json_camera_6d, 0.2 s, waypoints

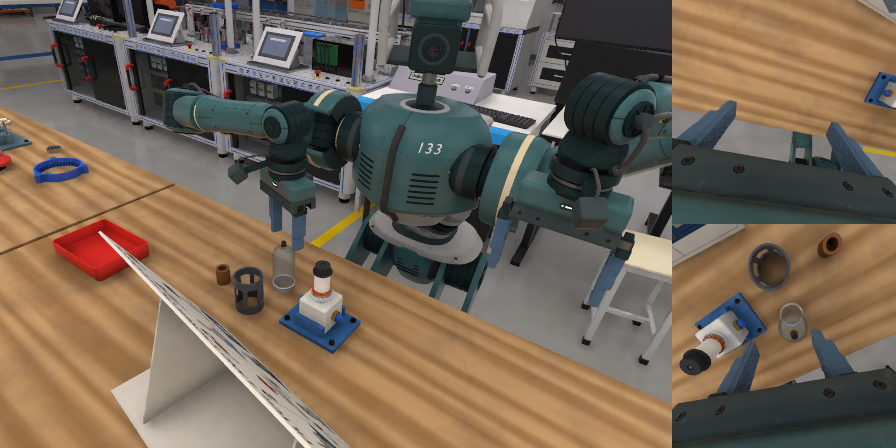R -90 18 784, -6 86 51, -60 -44 67, 64. L 259 64 533, -6 85 52, -82 -33 46, 110. Base. Camera 560, 6 -85 -52
{"right": {"position": [-0.090, 0.018, 0.784], "rotation": [-0.797, 0.266, -0.542, -0.601, -0.437, 0.669], "gripper": 0.064}, "left": {"position": [0.259, 0.064, 0.533], "rotation": [-0.562, 0.401, -0.723, -0.825, -0.334, 0.456], "gripper": 0.110}, "base": [0.000, 0.000, 0.000]}

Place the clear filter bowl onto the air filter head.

{"right": {"position": [-0.098, 0.017, 0.793], "rotation": [-0.601, 0.384, -0.701, -0.797, -0.350, 0.491], "gripper": 0.064}, "left": {"position": [0.259, 0.064, 0.534], "rotation": [-0.562, 0.401, -0.723, -0.825, -0.333, 0.456], "gripper": 0.110}, "base": [0.000, 0.000, 0.000]}
